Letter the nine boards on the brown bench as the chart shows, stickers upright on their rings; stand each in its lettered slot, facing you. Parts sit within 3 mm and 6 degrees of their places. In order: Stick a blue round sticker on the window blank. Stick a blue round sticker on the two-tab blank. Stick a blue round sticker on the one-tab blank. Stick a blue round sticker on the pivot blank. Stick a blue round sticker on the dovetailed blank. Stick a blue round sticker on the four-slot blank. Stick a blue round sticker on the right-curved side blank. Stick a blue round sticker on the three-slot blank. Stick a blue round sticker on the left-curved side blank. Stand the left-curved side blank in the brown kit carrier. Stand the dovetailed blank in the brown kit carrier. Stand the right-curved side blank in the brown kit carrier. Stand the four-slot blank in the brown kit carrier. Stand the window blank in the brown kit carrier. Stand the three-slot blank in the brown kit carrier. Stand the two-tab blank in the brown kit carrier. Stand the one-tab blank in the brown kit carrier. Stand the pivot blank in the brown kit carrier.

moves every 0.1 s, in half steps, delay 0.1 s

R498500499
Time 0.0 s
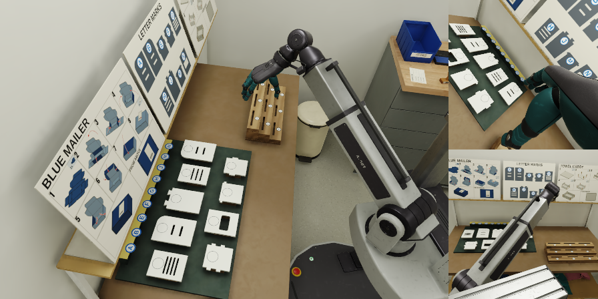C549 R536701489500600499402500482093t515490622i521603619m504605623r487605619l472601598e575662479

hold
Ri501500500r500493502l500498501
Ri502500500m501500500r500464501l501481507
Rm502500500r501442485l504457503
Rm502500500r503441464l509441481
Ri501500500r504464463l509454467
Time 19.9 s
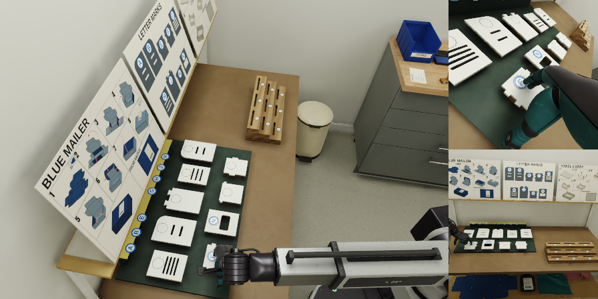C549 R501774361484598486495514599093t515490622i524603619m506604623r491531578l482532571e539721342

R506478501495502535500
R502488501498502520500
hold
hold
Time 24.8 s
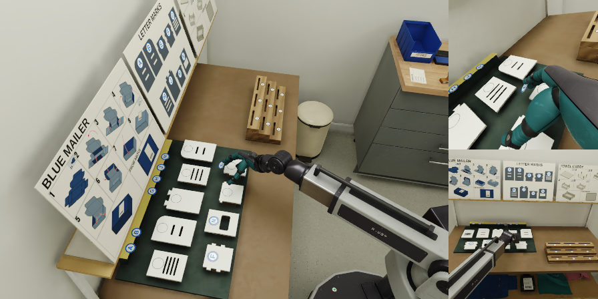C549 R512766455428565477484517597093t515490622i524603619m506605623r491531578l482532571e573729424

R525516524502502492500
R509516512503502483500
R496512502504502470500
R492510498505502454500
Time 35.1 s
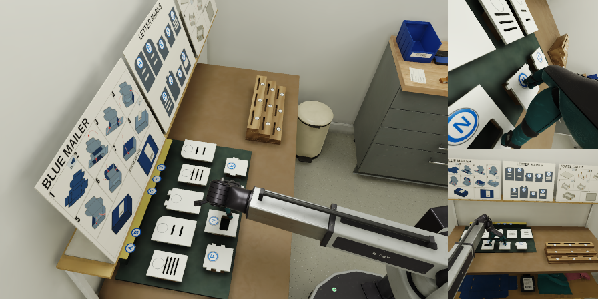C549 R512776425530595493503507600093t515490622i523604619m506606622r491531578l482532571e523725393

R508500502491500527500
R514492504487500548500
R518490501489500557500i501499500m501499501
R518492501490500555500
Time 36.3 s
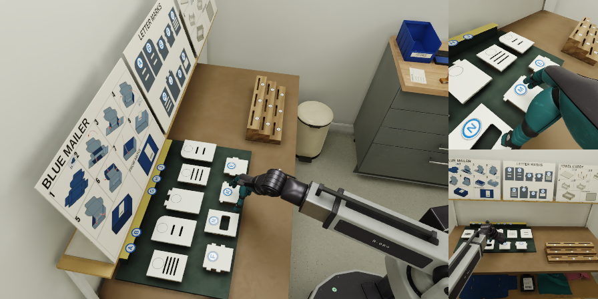C549 R515765425453587482492515598093t515490622i524604619m507605623r491531578l482532571e567719396

hold
hold
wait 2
R497502501
hold
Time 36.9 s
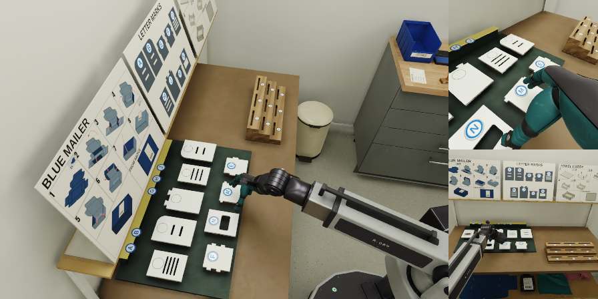C549 R515764425452586482491516598093t515490622i524604619m507605623r491531578l482532571e567719396

hold
hold
B503498500
B511489500
B521478500
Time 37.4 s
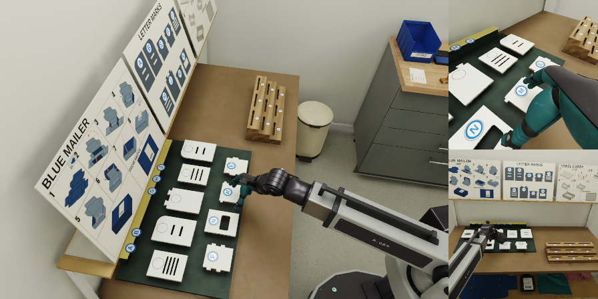C549 R514764426452586482491516598093t515490622i524604619m507605623r491531578l482532571e564720398

B530468501
B536463501
B538461501
B535464501
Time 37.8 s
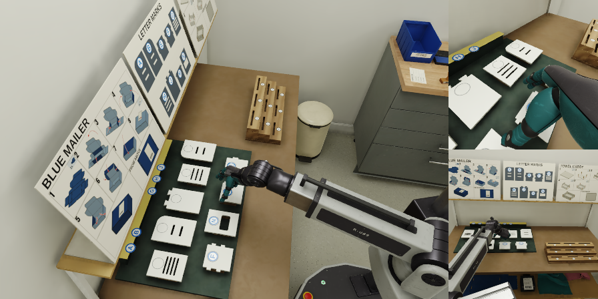C549 R500765436452586482491516598093t515490622i524604619m507605623r491531578l482532571e552720406

B528471501
B519480500
hold
hold
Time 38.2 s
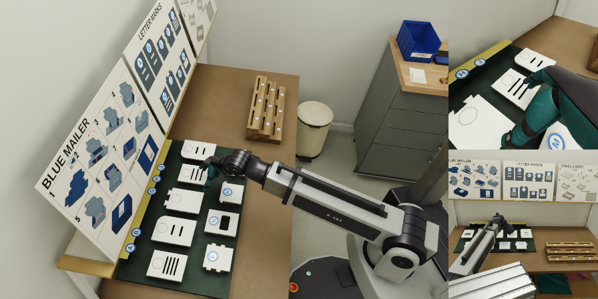C549 R486765446453586482491516598093t515490622i524604619m507605623r491531578l482532571e538720416

hold
hold
hold
hold
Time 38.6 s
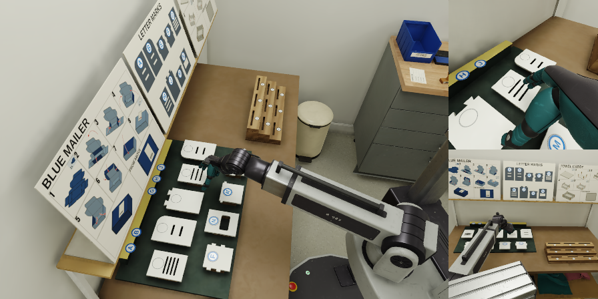C549 R486765446452586482491516598093t515490622i524604619m507605623r491531578l482532571e537720417

hold
R472504481500500496500
R443510459502500489500
R419518441500500484500
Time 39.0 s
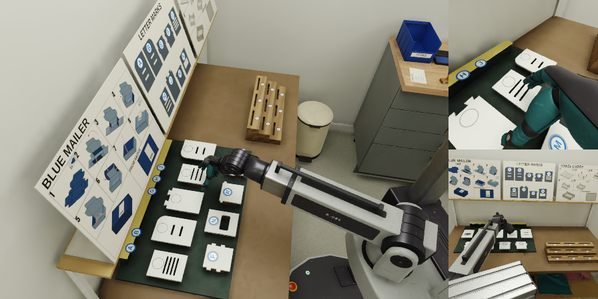C549 R484765444453587482491516598093t515490622i524604619m507605623r491531578l482532571e535720415

R405522433499500478500
R403520432500500477500
R411516435502500478500
R424512445501500479500
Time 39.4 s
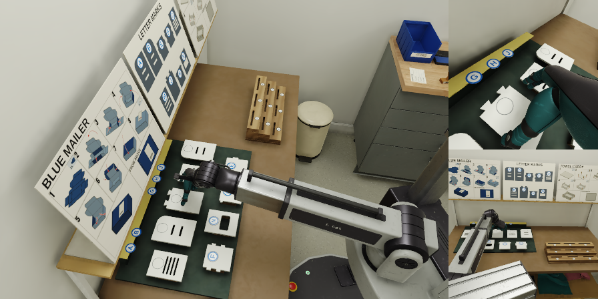C549 R466769431467593482494516598093t515490622i524604619m507605623r491531578l482532571e512720405

R436508455499500483500
R451510466499500486500
R463512476500500488500
R480516486
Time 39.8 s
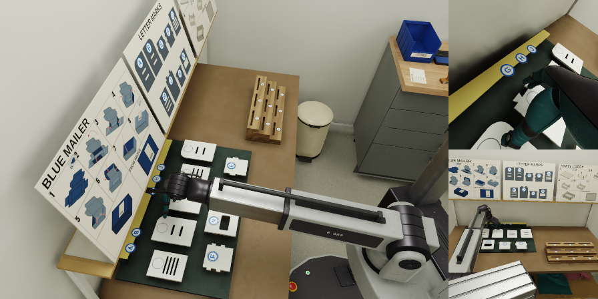C549 R452772420481597483497516599093t515490622i524604619m507605623r491531578l482532571e489720396

R498518496
R508512498500500504500
R513506498499500506500
R518502497499500506500
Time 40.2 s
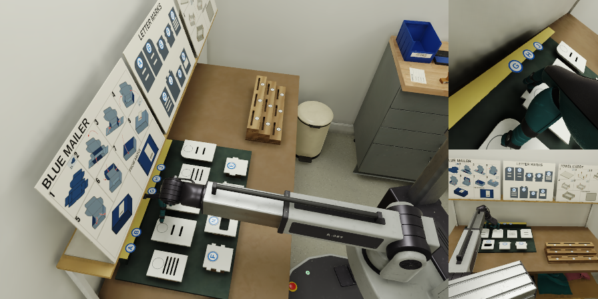C549 R451775419481597483497517599093t515490622i524604619m507605623r491531578l482532571e489722395

R520500498500500504500
hold
hold
hold
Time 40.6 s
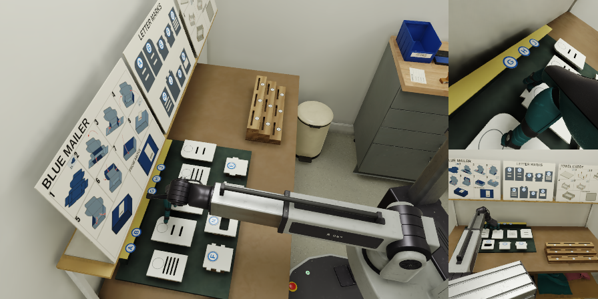C549 R454775418478596483496517598093t515490622i524604619m507605623r491531578l482532571e494723395

R500500500
hold
R500498500
R499498502
hold
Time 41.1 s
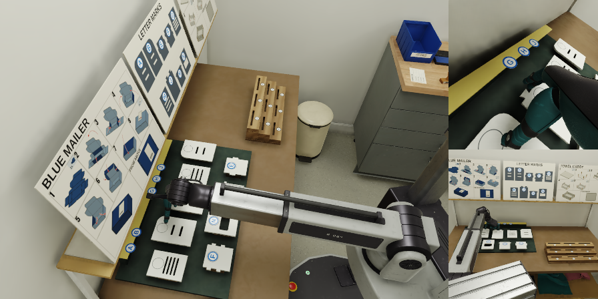C549 R454775418478596483496517598093t515490622i524604619m507605623r491531578l482532571e494723395

hold
hold
R500490500499498509500
R500478504499498521500
R502480527497500531500
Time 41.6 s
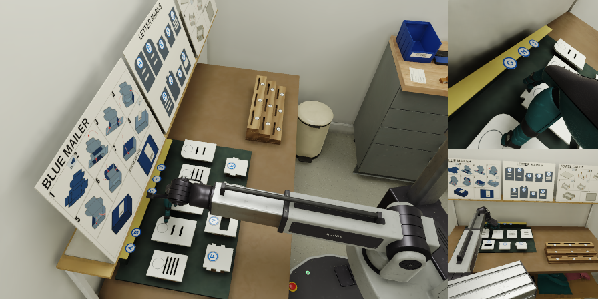C549 R454774419476595482495517598093t515490622i524604619m507605623r491531578l482532571e496722395

R504488551496500537500
R505494573495498544500
R504496582495498546500
R503498584494498548500
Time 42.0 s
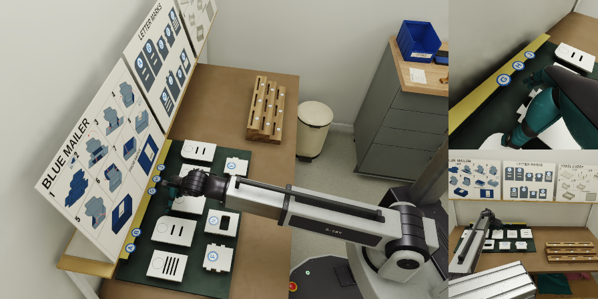C549 R454771431448583479489518598093t515490622i524604619m507605623r491531578l482532571e511726409

R501500580495498546500
R500502570496500542500
R499504556495500539500
R498506541497500536500
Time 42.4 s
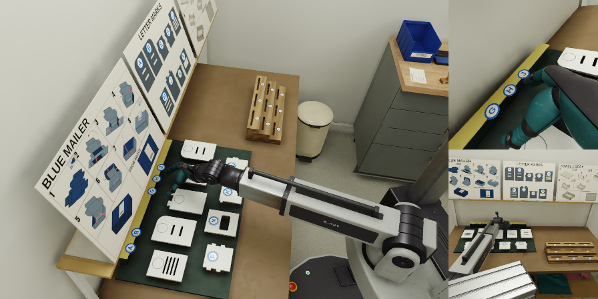C549 R453770446425562475482518597093t515490622i524604619m507605623r491531578l482532571e521736422

R499510529497500531500
R498508515498500520500
hold
hold
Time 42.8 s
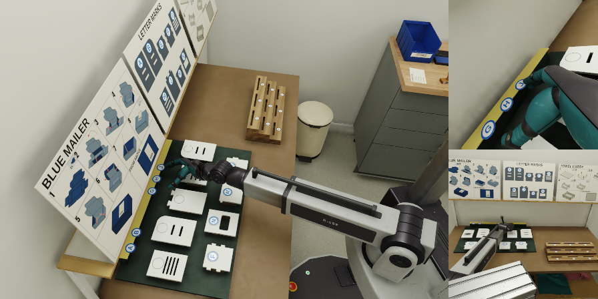C549 R453770451415546473478516596093t515490622i524604619m507605623r491531578l482532571e524742426

hold
hold
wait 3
R494502499500500504500
R490504497499500509500
